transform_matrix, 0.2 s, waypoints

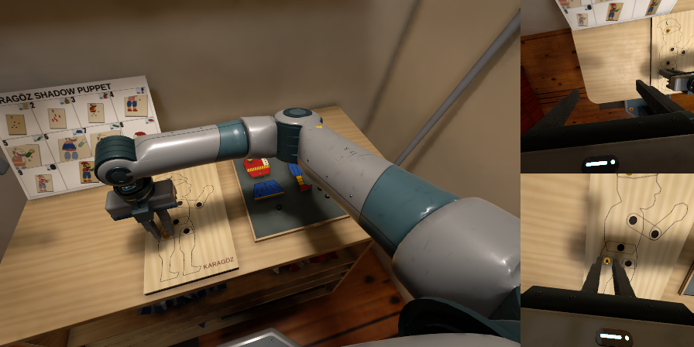R 480 138 42, 0 0 -100, 0 -100 0, 24. L 529 410 295, 0 0 -100, 0 -100 0, 128. Base. Head -16 49. Camera 131 -19 602, 63 -18 -75, -28 -96 0
right matrix: 1.000 -0.001 0.001 0.480 -0.001 -1.000 0.001 0.138 0.001 -0.001 -1.000 0.042; gripper: 0.024
left matrix: 1.000 0.000 -0.002 0.529 0.000 -1.000 0.000 0.410 -0.002 0.000 -1.000 0.295; gripper: 0.128
base: 0.000 0.000 0.000
head: -0.279 0.849

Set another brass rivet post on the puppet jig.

right matrix: 1.000 -0.001 0.002 0.480 -0.001 -1.000 0.002 0.135 0.002 -0.002 -1.000 0.068
